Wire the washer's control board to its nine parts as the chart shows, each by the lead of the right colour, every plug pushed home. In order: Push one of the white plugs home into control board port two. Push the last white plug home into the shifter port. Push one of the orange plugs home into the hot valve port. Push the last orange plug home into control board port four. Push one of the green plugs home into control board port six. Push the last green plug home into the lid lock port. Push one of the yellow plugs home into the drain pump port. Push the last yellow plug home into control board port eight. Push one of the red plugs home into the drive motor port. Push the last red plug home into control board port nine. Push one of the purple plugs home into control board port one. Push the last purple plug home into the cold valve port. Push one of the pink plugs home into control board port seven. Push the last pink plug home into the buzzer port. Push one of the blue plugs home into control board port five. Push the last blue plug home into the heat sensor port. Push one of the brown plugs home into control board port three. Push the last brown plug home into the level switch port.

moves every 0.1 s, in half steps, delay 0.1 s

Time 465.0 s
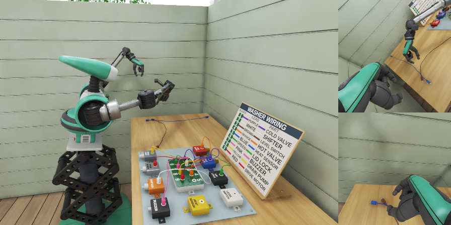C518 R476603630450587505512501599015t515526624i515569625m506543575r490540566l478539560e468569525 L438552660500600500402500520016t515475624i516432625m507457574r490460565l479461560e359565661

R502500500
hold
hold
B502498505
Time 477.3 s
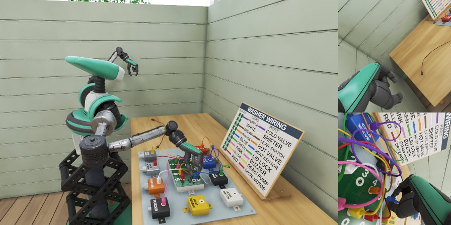C518 R529627431501582443600500502002t516535624i516558625m507545563r490543556l478542551e431590413 L426552662500600500400500502016t515475624i516432625m507457574r490460565l479461560e348565650

R498494500506478499500
R496492497508472502500
R496492497508470502500
R496494497508470502500e465512503
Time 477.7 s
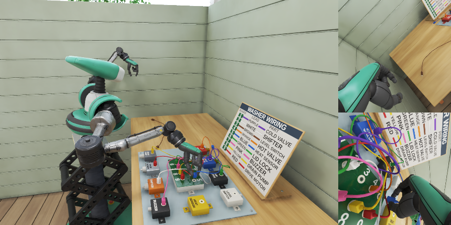C518 R529626431509584447599500516002t516535624i516558625m507545563r490543556l478542551e425591413 L426552662500600500400500502016t515475624i516432625m507457574r490460565l479461560e348565650

R498496500510472502500
R498498500510472502500
R496500499508472502500
R496502497507470504500
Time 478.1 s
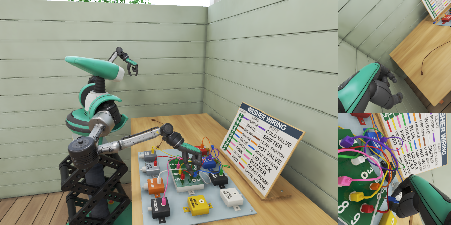C518 R529626431517587454593500536002t516535624i516558625m507545563r490543556l478542551e419592414 L426552662500600500400500502016t515475624i516432625m507457574r490460565l479461560e348565650

R498502498507470504500
R500502498507472504500e489508502
R500502498507474504500
R498502500506482501500
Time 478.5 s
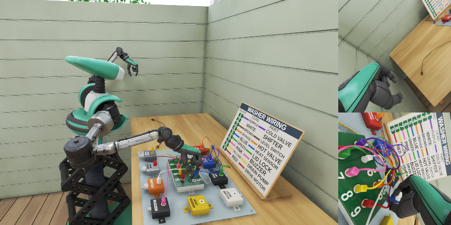C518 R529626431524590463584500554002t516535624i516558625m507545563r490543556l478542551e417593414 L426552662500600500400500502016t515475624i516432625m507457574r490460565l479461560e348566650

hold
hold
hold
hold
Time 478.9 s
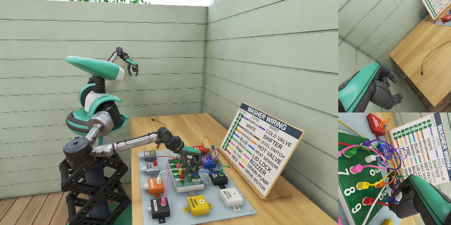C518 R528626431526591466581499559002t516535624i516558625m507545563r490543556l478542551e417593414 L426552662500600500400500502016t515475624i516432625m507457574r490460565l479461560e348565650

R506506501496500499500
R508512502493500496500
R506514501493500496500
R504510499
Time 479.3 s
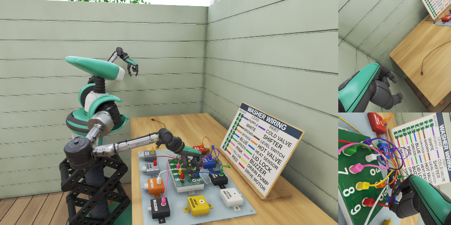C518 R530628431527589463581500559002t516535624i516558625m507545563r490543556l478542551e417593414 L426552662500600500400500502016t515475624i516432625m507457574r490460565l479461560e348565650

R504506499
R505506497
R505508497
R505508497
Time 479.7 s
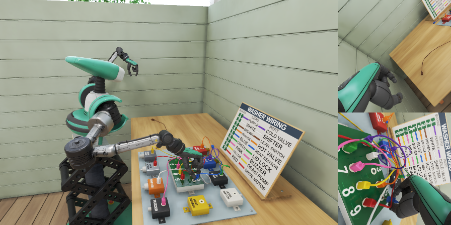C518 R531630431527589462581500559002t516535624i516558625m507545563r490543556l478542551e418593414 L426552662500600500400500502016t515475624i516432625m507457574r490460565l479461560e348565650

R504508499
R502506500
R497502504
R493498507
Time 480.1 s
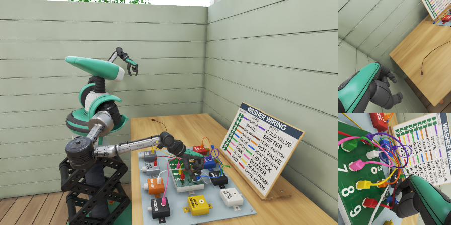C518 R531631431527589462581500559001t515535624i516558625m507545563r490543556l478542551e418593414 L426552662500600500400500502016t515475624i516432625m507457574r490460565l479461560e348565650

R493498507
R494498507
R494498507
R492498509
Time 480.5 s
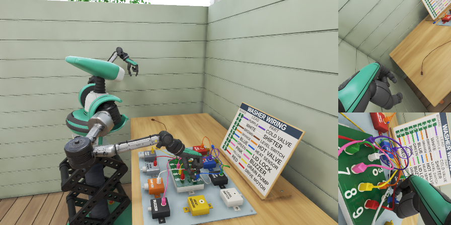C518 R530630432527588462581500559001t514535624i516558625m507545563r490543556l478542551e417593414 L426552662500600500400500502016t515475624i516432625m507457574r490460565l479461560e348565650

R492498509
R492500509
hold
hold
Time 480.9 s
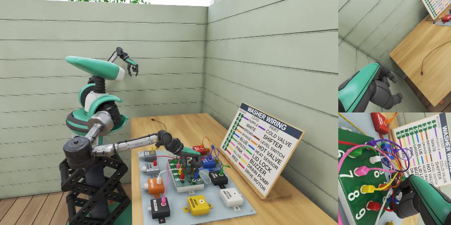C518 R529630434527588462581500559001t513535624i516558625m507545563r490543556l478542551e416592414 L426552662500600500400500502016t515475624i516432625m507457574r490460565l479461560e348565650

hold
Rt504517494i503482493
R500502502500500502500
Rt504518494
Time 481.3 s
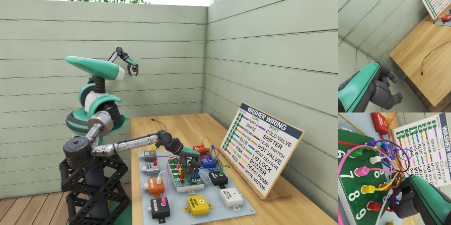C518 R529630434527589462581500559001t513535624i517558625m507545563r490543556l478542551e416592414 L426552662500600500400500502016t515475624i516432625m507457574r490460565l479461560e348565650

R498502502i502481493
hold
R496502499
R498504500
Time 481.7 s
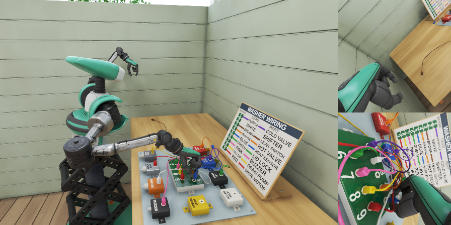C518 R528630434527589462581501559001t513536624i518559626m507545563r490543556l478542551e416592414 L426552662500600500400500502016t515475624i516432625m507457574r490460565l479461560e348565650

R498506498t504518494i502480492
R498508498
R496510497e498508502
R496512497
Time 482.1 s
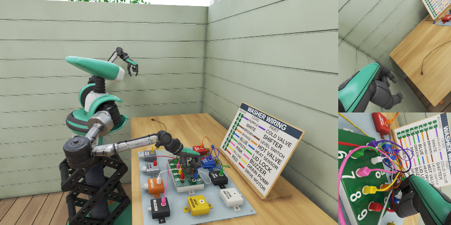C518 R528631434527589462581500559000t512537624i520558626m507545563r490543556l478542551e416593414 L426552662500600500400500502016t515475624i516432625m507457574r490460565l479461560e348565650

hold
hold
hold
R500504498
